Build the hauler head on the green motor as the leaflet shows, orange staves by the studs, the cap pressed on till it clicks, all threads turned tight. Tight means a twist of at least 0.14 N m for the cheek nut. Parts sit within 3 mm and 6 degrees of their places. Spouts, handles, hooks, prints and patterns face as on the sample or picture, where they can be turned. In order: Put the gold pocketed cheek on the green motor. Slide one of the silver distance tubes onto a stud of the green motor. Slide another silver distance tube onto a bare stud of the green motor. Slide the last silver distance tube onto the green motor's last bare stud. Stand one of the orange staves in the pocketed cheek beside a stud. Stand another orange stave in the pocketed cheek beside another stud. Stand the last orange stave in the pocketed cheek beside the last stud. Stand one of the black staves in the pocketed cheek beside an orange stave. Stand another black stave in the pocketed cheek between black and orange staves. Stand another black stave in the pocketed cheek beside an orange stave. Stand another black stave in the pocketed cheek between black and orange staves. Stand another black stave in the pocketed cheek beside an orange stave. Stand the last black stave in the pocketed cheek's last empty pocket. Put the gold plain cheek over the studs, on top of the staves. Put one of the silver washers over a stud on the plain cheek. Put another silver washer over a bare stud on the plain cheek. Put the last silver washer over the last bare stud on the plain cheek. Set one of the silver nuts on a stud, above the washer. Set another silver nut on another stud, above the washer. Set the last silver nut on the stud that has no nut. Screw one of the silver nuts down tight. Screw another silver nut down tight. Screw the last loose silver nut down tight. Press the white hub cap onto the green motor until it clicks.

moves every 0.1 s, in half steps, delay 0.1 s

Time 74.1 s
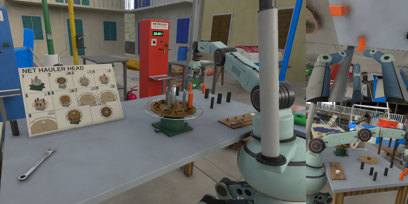C518 R576568629493596526401497487040t500472646i524514647m476514646e601519529

R500498500
hold
hold
hold
R500516496497498499500
R501532491495496498500
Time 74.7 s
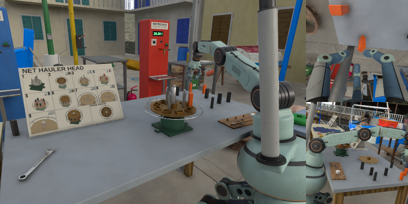C518 R576569629493596526401497486040t500472646i524514647m476514646e601518529

R500538494
R500538496
R501532497499500498500
R499524498
R500512500
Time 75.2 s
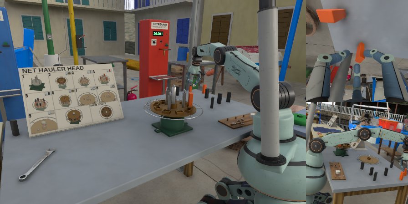C518 R576578627494597524401498485040t500472646i524514647m476514646e600517529

hold
R500500500
Rt500511500i491495500m509495500
hold
Rt500501500i498499500m501499500
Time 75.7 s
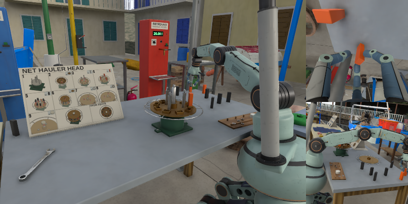C518 R576579627494597524401498485031t500477647i521512647m479512646e600518529

Rt500502498i494497497m505497498
Rt500505497i490495494m509495495
Rt500509497i487493494m512494495
Rt500506498m511495495
hold
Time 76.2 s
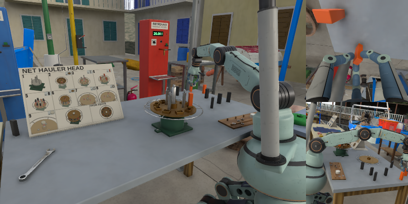C518 R576579627494597524401498485020t500486644i518507645m482507645e600518529

hold
hold
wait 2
R500490500500498500500
R500480500
R499480498500498500500
